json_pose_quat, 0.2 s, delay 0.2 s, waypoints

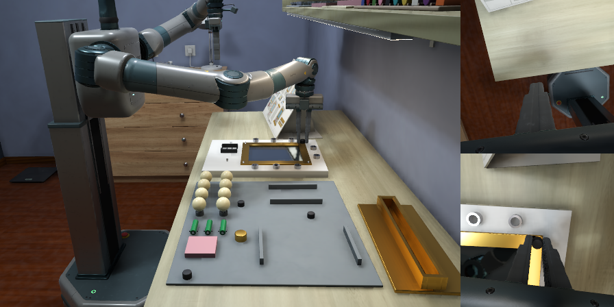R 741 -52 45, 0 0 -100, 99 -11 0, 18. L 403 340 301, 0 0 -100, 0 -100 0, 0. Base. Camera 557 -1406 512, -6 93 -36, 100 5 -3
{"right": {"position": [0.741, -0.052, 0.045], "rotation": [0.001, 0.744, 0.668, -0.001], "gripper": 0.018}, "left": {"position": [0.403, 0.340, 0.301], "rotation": [0.002, 1.000, 0.002, 0.001], "gripper": 0.000}, "base": [0.000, 0.000, 0.000]}

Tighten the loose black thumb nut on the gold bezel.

{"right": {"position": [0.740, -0.051, 0.046], "rotation": [0.001, 0.853, 0.521, -0.002], "gripper": 0.011}}
